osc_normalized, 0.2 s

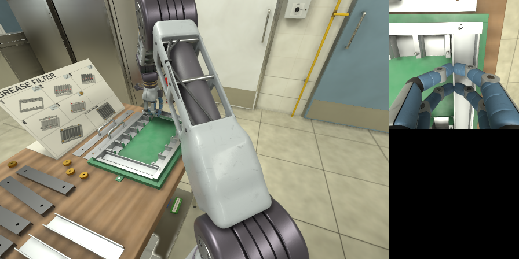R 920 -288 59, 7 -3 -100, 37 -93 6, 0, tips 19 -6 145, 18 5 145, -18 5 145, -18 -7 145. Base. Camera 277 126 535, 53 -58 -62, -74 -67 0

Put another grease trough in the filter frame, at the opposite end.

[-0.009, -0.005, -0.028, 0.002, 0.016, 0.000, 1.00, 0.000, 0.000, 0.000, 0.000, 0.000, 0.000, 0.000, 0.000, 0.000, 0.000, 0.000, 0.000, 0.000, 0.000, 0.000]
